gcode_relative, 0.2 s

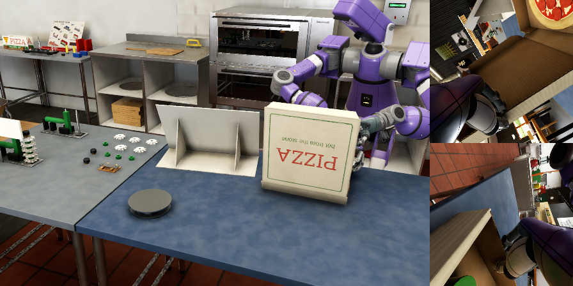R 467 85 857, 65 17 -74, -25 97 0, 0, tips 14 39 124, 26 50 125, 6 52 123, -10 41 59. L 698 139 1071, 96 24 -17, -25 97 0, 0, tips 14 -40 124, 23 -53 125, 6 -52 124, -10 -43 56. Base. Camera 1884 415 1570, -75 -53 -41, -58 81 1

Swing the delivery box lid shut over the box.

T1 M100 (thumb) 1.0 0.5 -0.2
T1 M100 (ring) 0.0 1.0 -1.9
T2 G91 G1 X-29.2 Y-6.8 Z-1.4 A0.2 B-1.5 C0.4 S0.0
